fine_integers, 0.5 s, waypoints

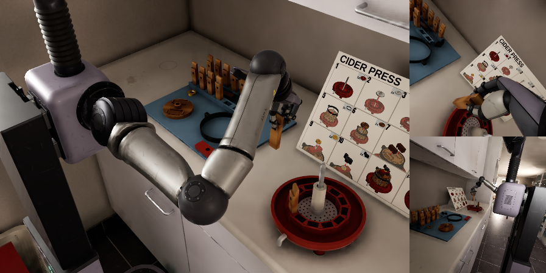R 389 -328 226, -17 7 -98, 99 1 -17, 10, tips 12 28 104, 20 50 105, 6 51 105, -8 36 46. Base. Camera -236 -894 868, 46 63 -63, 78 -63 -7
38940,-32848,22635,-20967,-21064,1035,1009,1213,2772,10396,1952,5024,10494,568,5059,10477,-826,3565,4647,0,0,0

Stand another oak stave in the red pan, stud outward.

33855,-44540,24515,-20911,-21123,769,0,1279,3764,10101,1872,4497,10313,519,4648,10329,-822,3522,4681,12,4,-1
